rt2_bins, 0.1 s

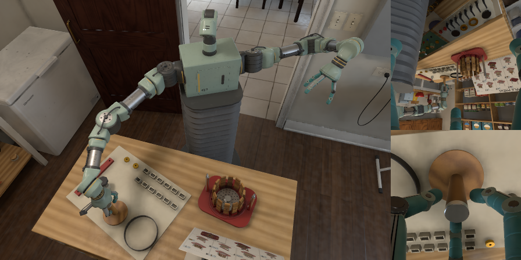R 532 -587 126, 0 0 -100, -99 -16 0, 42, tips 0 -29 147, 25 15 146, -25 14 147. L 257 466 363, 22 -54 -82, 65 71 -29, 142, tips 0 82 147, 71 -41 147, -71 -41 147. Base. Camera 1009 -220 1279, -58 7 -81, 18 98 -4

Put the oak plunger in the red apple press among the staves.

0 128 128 128 128 128 128 193 128 130 128 127 127 128 130 127 128 128 128 128 128 128 128 0 128 128 128 128 128 128 128 128 128 128 128 128
